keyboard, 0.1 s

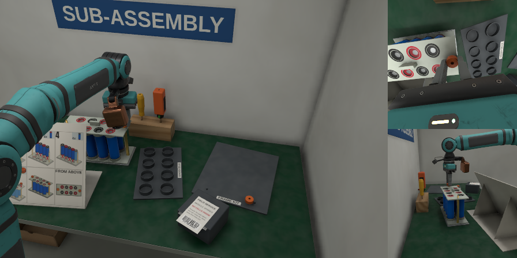R -248 619 907, 0 100 0, 100 0 -1, 26. Camera 1587, 1 58 82, 100 -2 0

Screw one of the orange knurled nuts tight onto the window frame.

> x26
